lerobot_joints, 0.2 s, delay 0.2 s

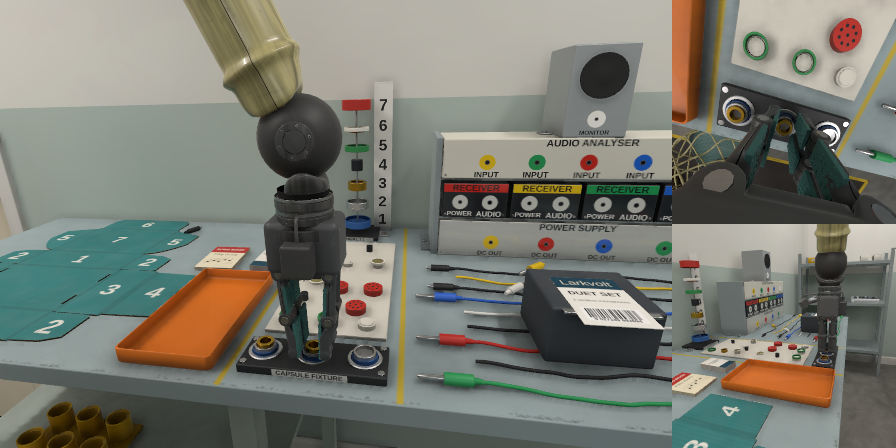R joints 135 8 -43 133 -107 25 98, 408 -536 43, -1 -1 -100, -45 -89 1, 23. Torso joints 615. Base. Camera 5 -450 316, 91 -27 -31, -29 -96 -3
{"j1.pos": 134.9, "j2.pos": 8.1, "j3.pos": -43.2, "j4.pos": 132.7, "j5.pos": -106.8, "j6.pos": 24.6, "j7.pos": 97.8, "grip.pos": 20, "t1.pos": 614.8, "forward.pos": 0.0, "left.pos": 0.0, "turn_left.pos": 0.0}

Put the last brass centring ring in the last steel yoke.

{"j1.pos": 135.1, "j2.pos": 6.3, "j3.pos": -44.5, "j4.pos": 132.8, "j5.pos": -108.5, "j6.pos": 26.7, "j7.pos": 99.6, "grip.pos": 23, "t1.pos": 614.8, "forward.pos": 0.2, "left.pos": 0.0, "turn_left.pos": 0.0}
